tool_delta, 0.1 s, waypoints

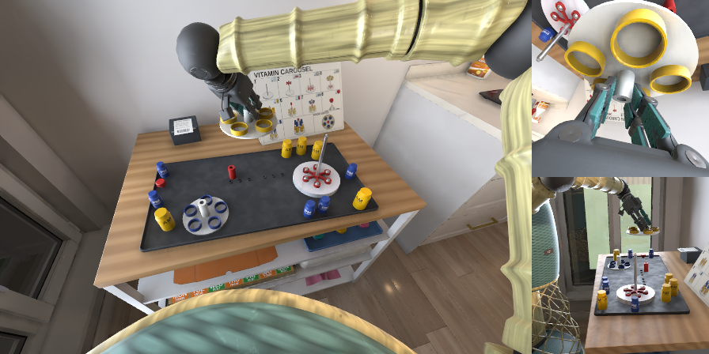R -45 285 556, 30 76 59, -89 -1 46, 25. Camera 1372, 0 71 70, 100 0 0

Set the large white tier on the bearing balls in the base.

R475434522499499498489
